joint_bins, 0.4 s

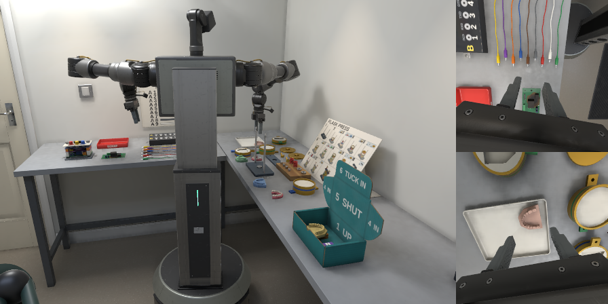R joints 92 45 -118 98 -64 -2 39, 502 -362 105, 0 0 -100, -97 -23 0, 66. L joints 104 73 -109 135 -75 4 62, 350 379 212, 0 -17 -99, -100 0 0, 40. Torso joints 813. Base. Camera -1479 -89 624, 95 -4 -32, -4 -100 0

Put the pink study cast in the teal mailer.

127 127 128 124 129 129 125 152 128 128 128 128 128 128 128 93 128 128 128 128
